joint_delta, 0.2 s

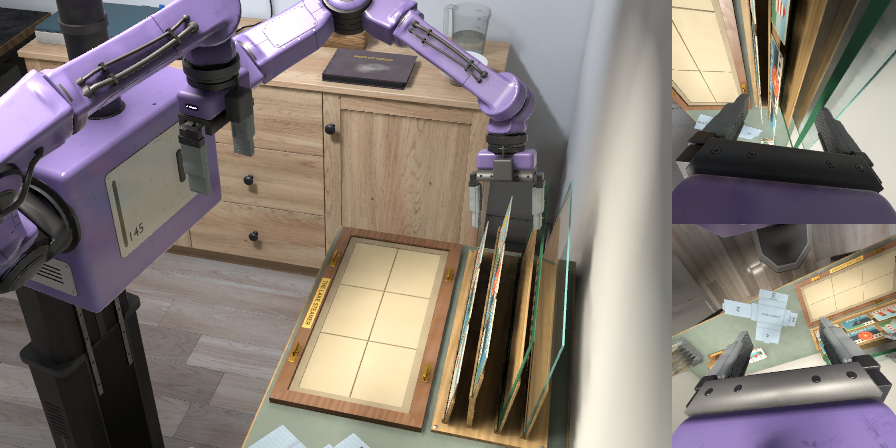R joints 147 30 85 110 104 119 -140, 291 -44 504, 0 0 -100, 0 100 0, 94. L joints 132 54 29 84 -25 -64 -63, 583 363 239, 21 -33 -92, 97 15 17, 94. Torso joints 844. Base. Camera 837 -778 1068, -37 72 -59, 89 45 -1

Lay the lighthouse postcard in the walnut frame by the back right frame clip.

R500501500501500500500500 L473481457419423367586500 B500500500
